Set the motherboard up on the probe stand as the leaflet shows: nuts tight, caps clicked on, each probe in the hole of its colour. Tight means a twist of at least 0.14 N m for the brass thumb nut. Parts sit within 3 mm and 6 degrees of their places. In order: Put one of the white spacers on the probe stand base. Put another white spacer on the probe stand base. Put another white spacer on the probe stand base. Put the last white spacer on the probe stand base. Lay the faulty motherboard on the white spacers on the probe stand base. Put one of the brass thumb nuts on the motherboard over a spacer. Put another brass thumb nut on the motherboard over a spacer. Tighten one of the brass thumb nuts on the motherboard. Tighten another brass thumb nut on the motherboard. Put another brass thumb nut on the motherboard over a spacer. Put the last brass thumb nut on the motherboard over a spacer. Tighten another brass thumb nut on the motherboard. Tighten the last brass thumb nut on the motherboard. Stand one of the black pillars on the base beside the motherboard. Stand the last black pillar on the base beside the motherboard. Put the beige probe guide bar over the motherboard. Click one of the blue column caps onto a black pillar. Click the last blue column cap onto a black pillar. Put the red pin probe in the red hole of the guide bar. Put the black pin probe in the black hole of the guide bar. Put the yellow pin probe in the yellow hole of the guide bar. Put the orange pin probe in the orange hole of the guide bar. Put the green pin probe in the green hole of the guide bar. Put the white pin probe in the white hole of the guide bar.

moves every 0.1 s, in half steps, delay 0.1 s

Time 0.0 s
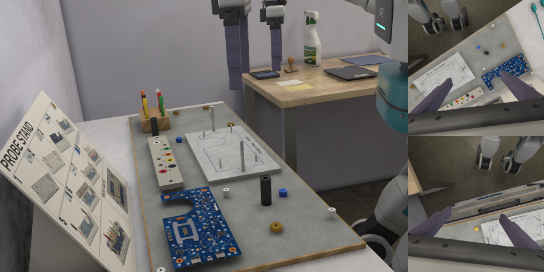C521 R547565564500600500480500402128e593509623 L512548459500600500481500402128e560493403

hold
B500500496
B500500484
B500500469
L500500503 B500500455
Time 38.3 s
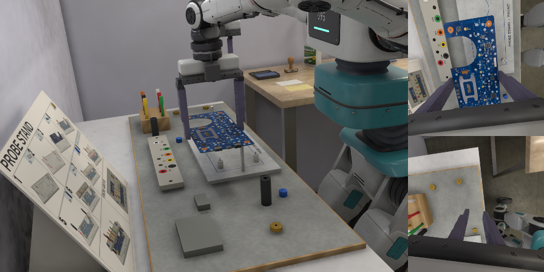C521 R508576599500600500600500493036e558525653 L497583484500600500598500521115e538501425

L521498601
L522502598
L518514583e477496566
L513528562
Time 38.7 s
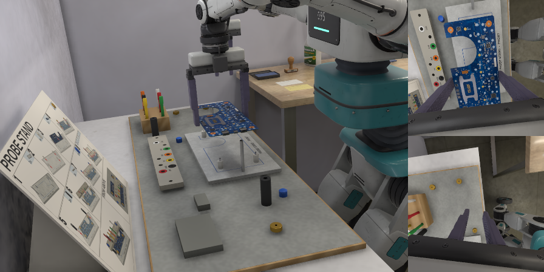C521 R508576599500600500600500493036e558525653 L502584506500600500598500521115e531500440

L508540534
L503546510
L500546500
L499546498
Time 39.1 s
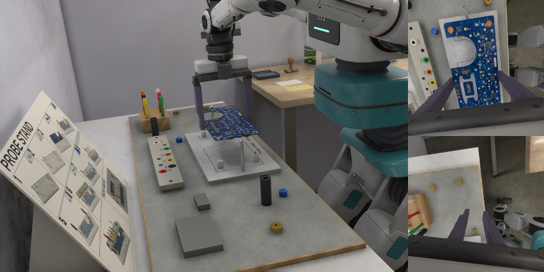C521 R508576599500600500600500493036e558525653 L504593512500600500598500521115e529505444

L500542500
L500538500
L499522498
L500506500
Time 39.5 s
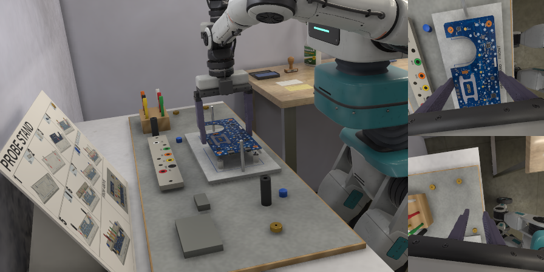C521 R508576599500600500600500493036e558525653 L504602512500600500598500521115e527509445

hold
hold
hold
L500504500
L500508500
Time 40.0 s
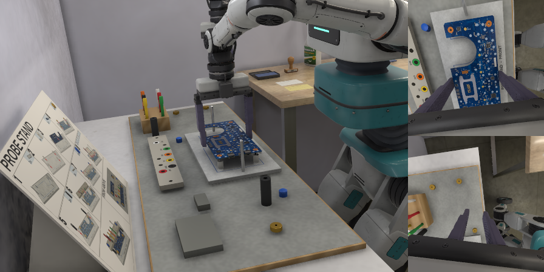C521 R508576599500600500600500493036e558525653 L504602512500600500598500521115e527509445

L500510500
L500510500
L500510500
L500510500
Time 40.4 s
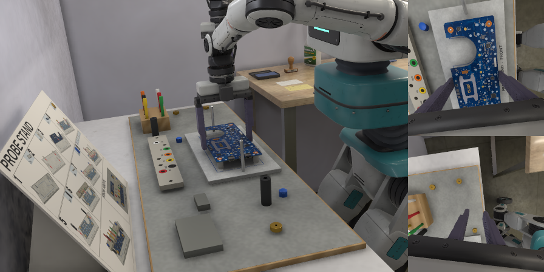C521 R508576599500600500600500493036e558525653 L504605512500600500598500521115e527510446

hold
hold
L500502500500500500513
hold
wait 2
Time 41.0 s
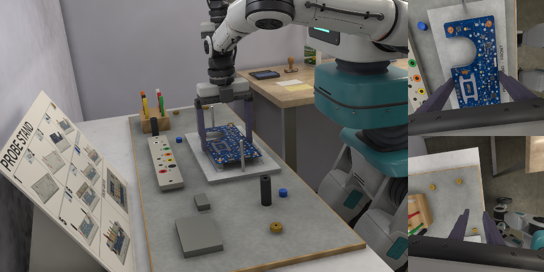C521 R508576599500600500600500493036e558525653 L504605512500600500598500521115e526510446

hold
hold
R500502497500498500500 L500496500
R500514480500490500500 L500474500
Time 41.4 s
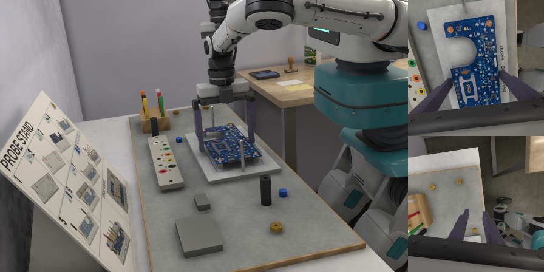C521 R508576599500600500600500494036e558525653 L504605512500600500598500521128e526510446

R502528459500482500500 L500446500500498500500
R503544436500472500500 L501418492500494500500
R503556419500464500500e444496471 L505402479500484500460e528444474
R504562410500458500500e435498461 L510424443500458500460e538448450
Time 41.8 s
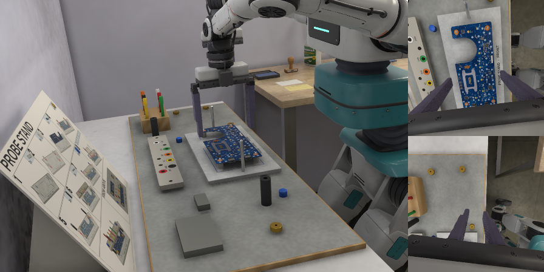C521 R508585586501600500599499514036e548525649 L504589510500600500596500527128e530502442

R505562408498458501500e431506453 L519458407499430498460e548460423
R505566415498462501500e436514453 L524484386499414498500
R504566428498468501500 L523496382499410498460
R503556456498480501500 L523500382499410498460
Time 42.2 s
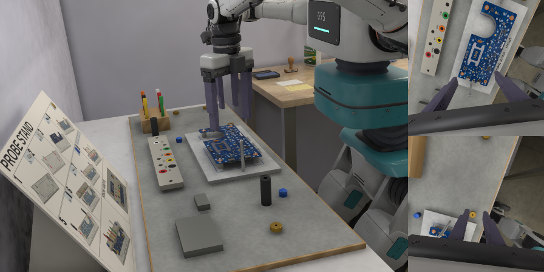C521 R509599568500600500591499542036e534528639 L508583487499600500564500577088e542495423

R500544483 L525500381499410498460
R498524497 L525502381499408498460e580500422
R500508500 L525502381499408498473e581518424
L523500379499410498500e580544422
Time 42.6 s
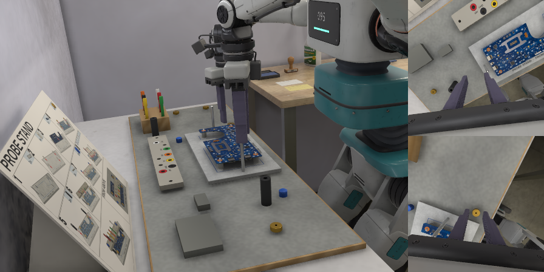C521 R509606566500600500590500544036e532530637 L513583461500600501500499600035e560497404

L523502379497410500500e582560426
L523502379497408500500e583564437
L523504382499410498500e581560451
L520514389498416497500e573560461
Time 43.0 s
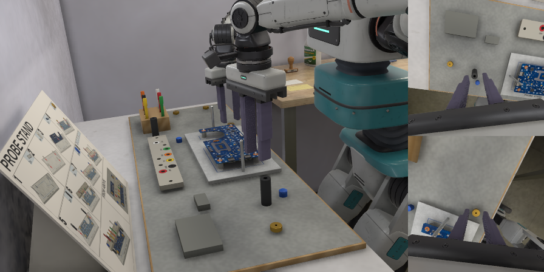C521 R509605566500600500590500544036e532530637 L518583436499600502437498578035e579510390

L519530400496426498500e557560473
L514548423496444498500
L510562449497464500500
L504566472497480500500
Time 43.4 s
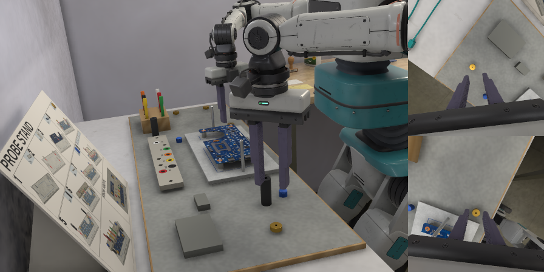C521 R509605566500600500590500544036e532530637 L521593419500600501410500544035e588521385

L502562486497490500500
L501552494
L499542498
L500524500
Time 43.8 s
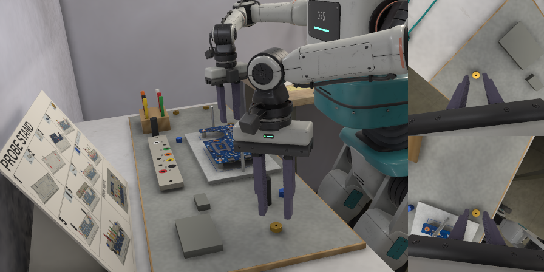C521 R509606566500600500590500544036e532530637 L521604417500600500408500540035e588523385

hold
hold
hold
R500514500 L499514498
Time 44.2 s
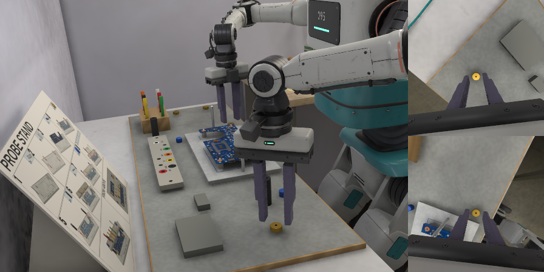C521 R509606566500600500590500544036e532530637 L522605417500600500408500540035e588523385

R500528500 L499528498
R500522500 L500522500
hold
hold
